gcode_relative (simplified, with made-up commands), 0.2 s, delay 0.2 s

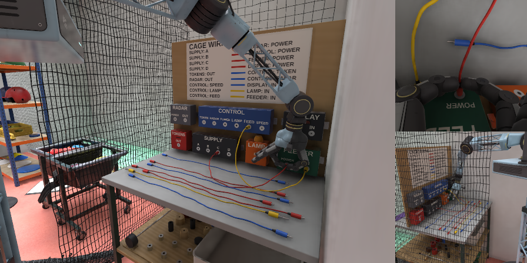R 885 140 49, 7 18 -98, -61 79 10, 1, tips 0 -15 157, 30 125 157, 0 9 160, -30 125 156. Base. Camera 228 -478 390, 38 90 -22, 92 -39 0

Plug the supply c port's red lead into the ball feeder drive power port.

G91 G1 X-4.1 Y-3.2 Z0.3 A0.0 B0.0 C0.0 S0.0
